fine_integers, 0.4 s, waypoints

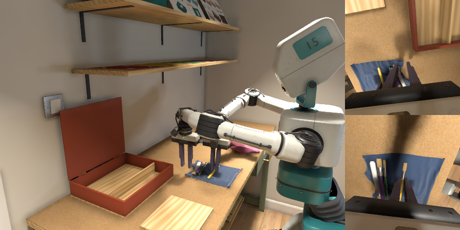R 437 5 16, 0 9 -100, -100 -1 0, 12. L 545 111 60, 0 -7 -100, 100 1 0, 29. Base. Camera 30 1109 596, 49 -83 -25, -86 -51 -1
43709,469,1626,-21884,21682,990,1187,54499,11064,6047,21745,21995,-767,2926,0,0,0

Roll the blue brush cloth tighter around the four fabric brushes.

43756,458,1635,-21908,21655,991,2688,54499,11086,6055,21732,21999,-760,2926,0,0,2
